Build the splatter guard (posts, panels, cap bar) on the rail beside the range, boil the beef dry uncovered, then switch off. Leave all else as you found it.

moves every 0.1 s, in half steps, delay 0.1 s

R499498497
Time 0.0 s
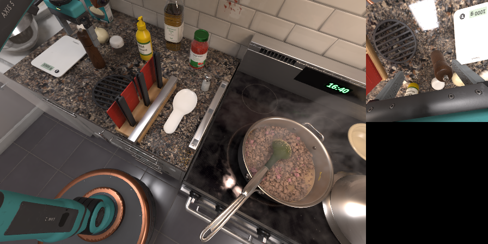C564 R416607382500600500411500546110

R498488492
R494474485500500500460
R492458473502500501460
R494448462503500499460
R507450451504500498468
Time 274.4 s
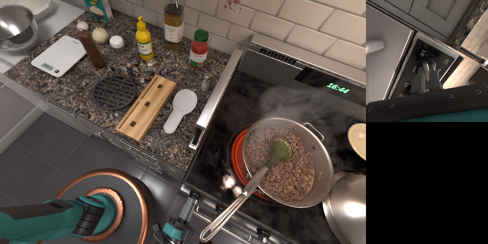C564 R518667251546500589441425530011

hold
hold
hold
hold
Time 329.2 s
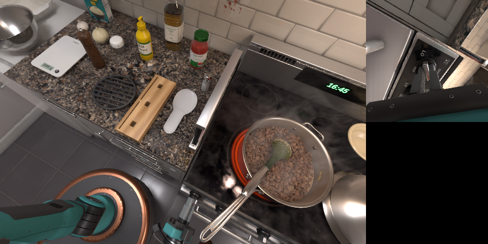C564 R518667251546500589441425530011

hold
hold
hold
hold
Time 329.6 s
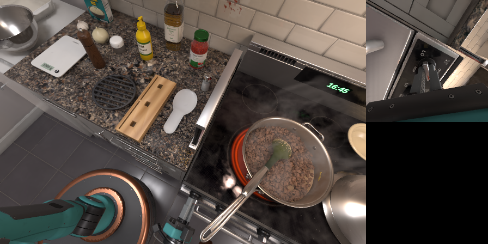C564 R518667251546500589441425530011

hold
hold
hold
hold
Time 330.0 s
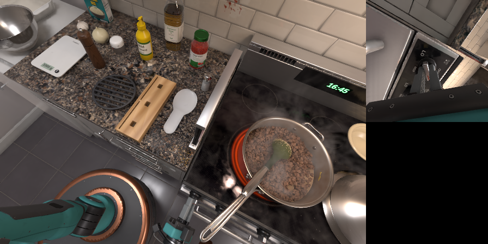C564 R518667251546500589441425530011

hold
hold
hold
hold
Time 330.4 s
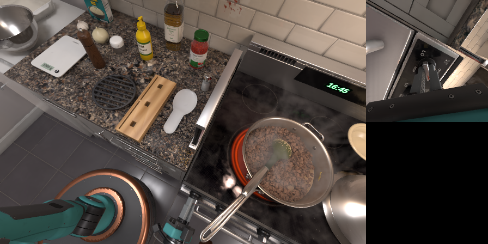C564 R518667251546500589441425530011

hold
hold
hold
hold
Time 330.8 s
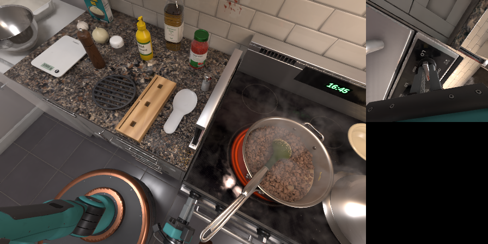C564 R518667251546500589441425530011

hold
hold
hold
hold
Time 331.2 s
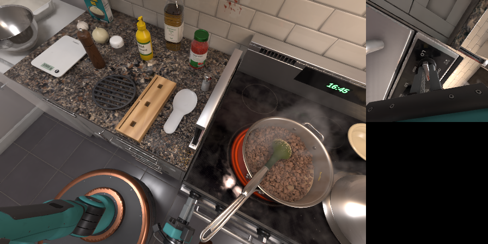C564 R518667251546500589441425530011

hold
hold
hold
hold
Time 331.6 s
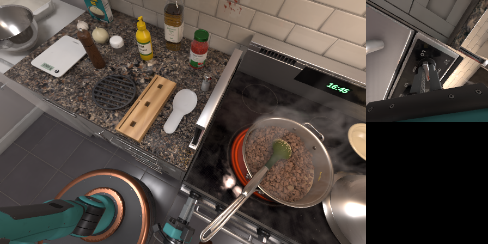C564 R518667251546500589441425530011

hold
hold
hold
hold
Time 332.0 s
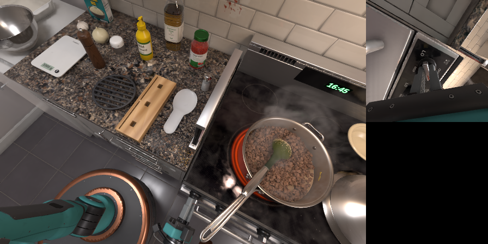C564 R518667251546500589441425530011

hold
hold
hold
hold
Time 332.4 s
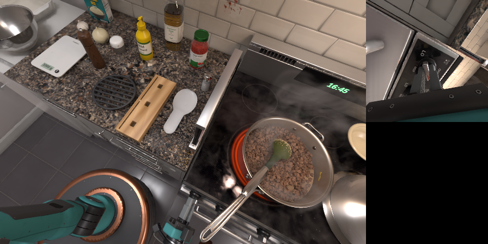C564 R518667251546500589441425530011

hold
hold
hold
hold
